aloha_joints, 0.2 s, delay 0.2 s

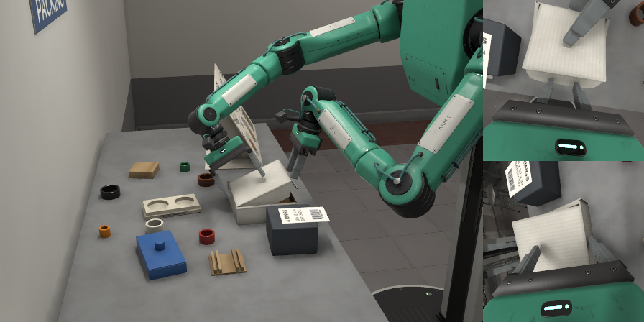R joints 73 9 -97 48 120 -82 -51, 634 -3 882, -48 37 -80, 86 0 -51, 100. L joints 39 14 -64 110 26 -105 70, 498 -4 906, 32 0 -95, 0 -100 0, 40. Torso joints 725. Base. Camera 841 1317 1494, -14 -92 -38, -99 16 -2
[0.687, 0.251, -1.120, 1.921, 0.451, -1.831, 1.214, 0.36, 1.274, 0.161, -1.686, 0.837, 2.095, -1.432, -0.898, 0.91, 0.725, 0.000, 0.000, 0.000]

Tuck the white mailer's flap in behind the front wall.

[0.655, 0.261, -1.141, 1.887, 0.415, -1.770, 1.209, 0.36, 1.274, 0.160, -1.686, 0.836, 2.096, -1.434, -0.898, 0.91, 0.725, 0.000, 0.000, 0.000]
